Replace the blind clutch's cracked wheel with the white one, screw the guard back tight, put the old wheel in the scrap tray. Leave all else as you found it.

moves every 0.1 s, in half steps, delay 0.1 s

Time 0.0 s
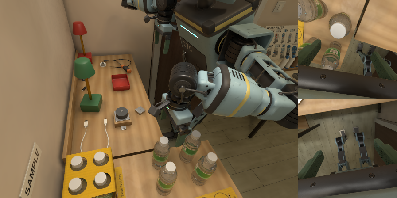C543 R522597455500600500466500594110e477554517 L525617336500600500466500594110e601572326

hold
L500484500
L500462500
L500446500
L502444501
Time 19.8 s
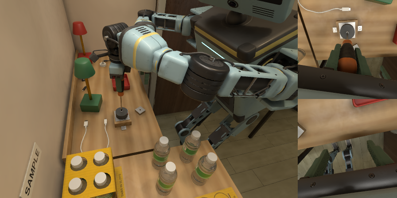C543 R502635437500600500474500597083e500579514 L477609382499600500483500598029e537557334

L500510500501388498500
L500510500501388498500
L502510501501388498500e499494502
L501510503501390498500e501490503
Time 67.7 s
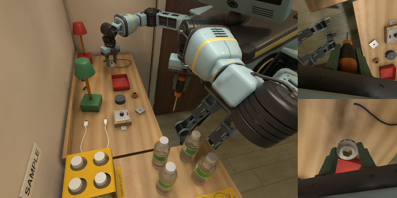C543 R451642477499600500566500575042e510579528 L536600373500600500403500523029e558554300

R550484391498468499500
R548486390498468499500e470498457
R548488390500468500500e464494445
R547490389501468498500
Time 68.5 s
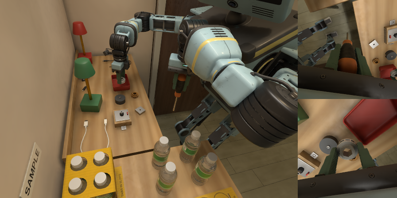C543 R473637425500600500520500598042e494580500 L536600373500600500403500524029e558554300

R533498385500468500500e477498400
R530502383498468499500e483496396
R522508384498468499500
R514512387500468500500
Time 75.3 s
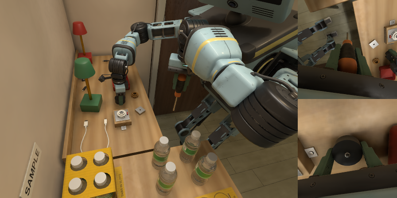C543 R470659415500600500475500597057e493590488 L536600373500600500403500523029e558554300

R500500500500500500504
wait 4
R501484498
R503466495
R503448484
R506438469501502498500
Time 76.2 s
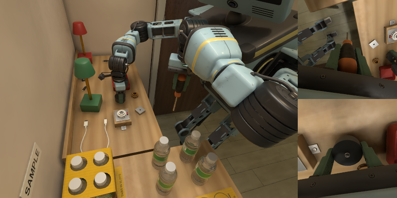C543 R471654414500600500475500597057e493588488 L536600373500600500403500524029e558554300

R509438449e490466455
R512446433
R515460423
R516476417
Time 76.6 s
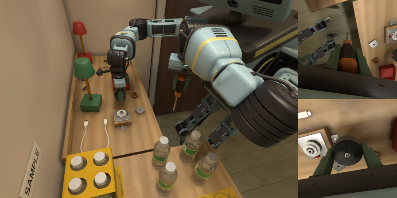C543 R473641402501600501476499597057e491582479 L536600373500600500403500523029e558554300

R516490417499502502500
R515506423
R512524443
R506534465
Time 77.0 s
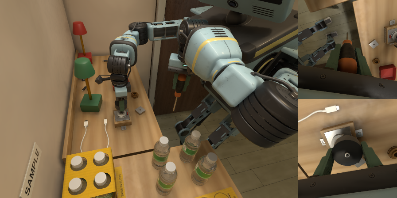C543 R477641384500600501477499597057e492582459 L536600373500600500403500523029e558554300

R501534485498500499500
R500526496
R502518501
R500510500
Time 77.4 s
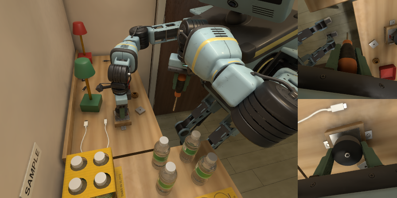C543 R477647382500600500476500597057e493585457 L536600373500600500403500524029e558554300

R500506500
hold
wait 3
R500502500
R500504500
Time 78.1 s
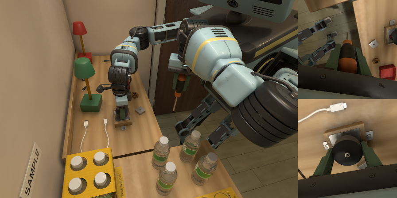C543 R477648382500600500476500597057e493586457 L536600373500600500403500523029e558554300

R500504500
hold
hold
R500504500
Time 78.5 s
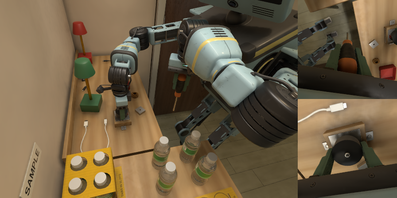C543 R477649382500600500476500597057e493586457 L536600373500600500403500523029e558554300

R500506500
R500508500
R500506500
hold
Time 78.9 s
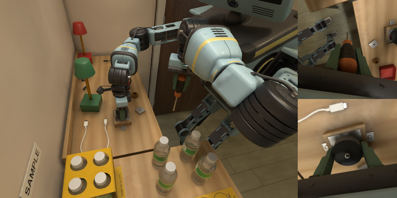C543 R477650382500600500477500597057e493586457 L536600373500600500403500523029e558554300

R500502500
hold
hold
R500502500500502500521
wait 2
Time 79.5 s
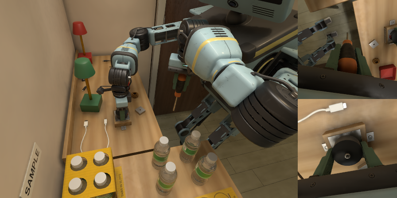C543 R477650382500600500477500597057e493587457 L536600373500600500403500524029e558554300

hold
hold
hold
R500490500
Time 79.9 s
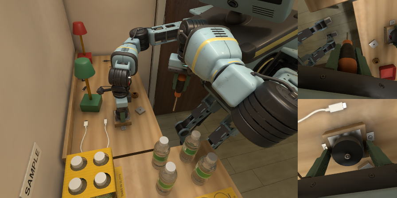C543 R477650382500600500477500597078e493587457 L536600373500600500403500523029e558554300

R500474500
R503458512
R507450532
R513452560 L497500501
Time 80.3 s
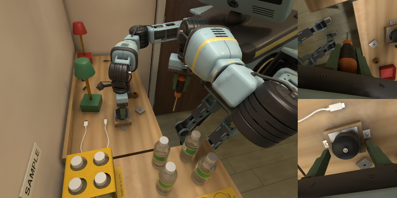C543 R477644384500600500477500597078e493584458 L536600373500600500403500523029e558554300

R522462588 L490500502500502500500
R525474610 L468498507500506500500
R526482617 L435496511500510500500
R527486619 L407496513500512500500
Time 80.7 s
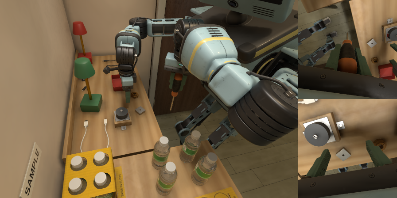C543 R482636404500600500477500597078e491580478 L531599374500600500404500527029e557554301

R529486620 L388496515500514500500
R530488619e533486616 L380498518499518502500
R527490615e541484609 L380498520499518502500
R523492595 L379502517499518502500
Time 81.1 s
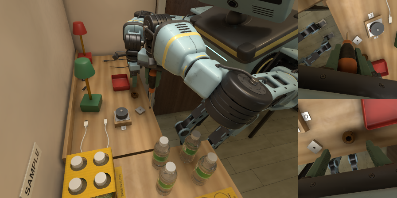C543 R488633430500600500477500597078e496578504 L506599378501600500407501538029e548556311

R516496563 L379506517499518502500
R507500532 L393514515501516503500
R501500512 L417524511501512503500
R501500503502498501500 L446528507499508502500
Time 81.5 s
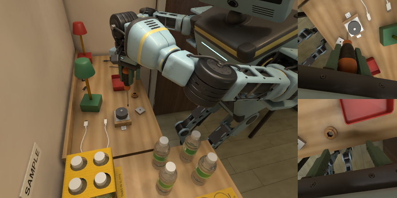C543 R491632442501600500477500597078e503577518 L480602382501600500413500549029e538559332

L474526503
R501500498500500500500 L493518501
hold
hold
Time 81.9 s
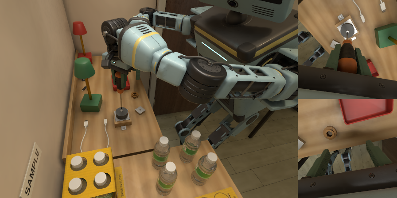C543 R491632442500600500477500597078e503577518 L477606382500600500414500551029e537561335

hold
L500504500500504500500e500494500
L500508500500506500500
L500510500
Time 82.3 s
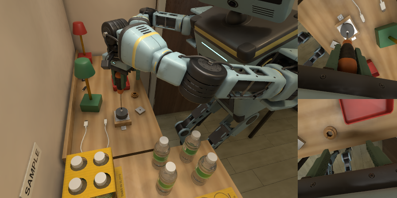C543 R491633442500600500477500597078e502577518 L477607382500600500415500553029e537560334

R500498500 L500510500500504500500
L500512500500514500500
L500512500502528501500
L500510500502550501500
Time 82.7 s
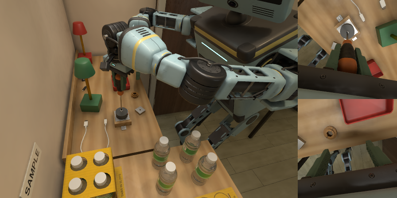C543 R491632442500600500477500597078e502577518 L477609382500600500422500562029e537562334

L497510501501572498500
L497510501501588498500
L499510502500592500500e501504498
L499510502500562500500e500502500
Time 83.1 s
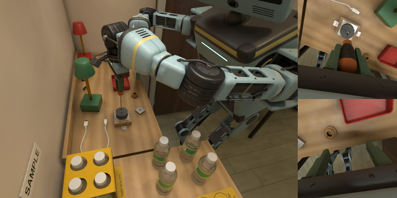C543 R491632442500600500477500597078e503577518 L476609382500600500464500593029e536563334

Le499502502
hold
hold
L500510500502548501500
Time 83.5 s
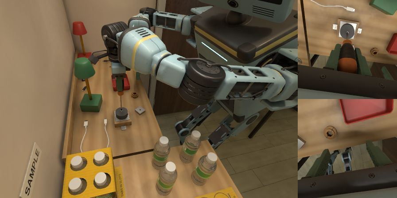C543 R491632442500600500477500597078e503577518 L476609382500600500481500598029e536562335

L502510501502596501500
L502510501500612500500e498508499
L499510502500614500500e500504500
L499510502500616500500e501506498
